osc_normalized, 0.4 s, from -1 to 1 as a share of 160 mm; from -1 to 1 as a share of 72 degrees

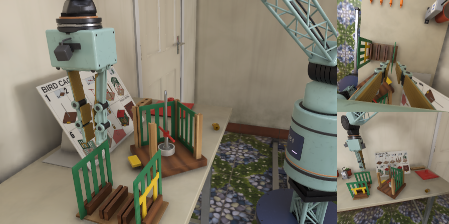R 916 448 198, 0 0 -100, 91 -41 0, 24. Base. Camera 767 1031 475, -5 -93 -37, -100 6 -1

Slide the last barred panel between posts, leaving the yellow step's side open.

[-0.003, 0.005, -0.214, 0.000, 0.000, 0.007, 0.73, 0.000, 0.000, 0.000]
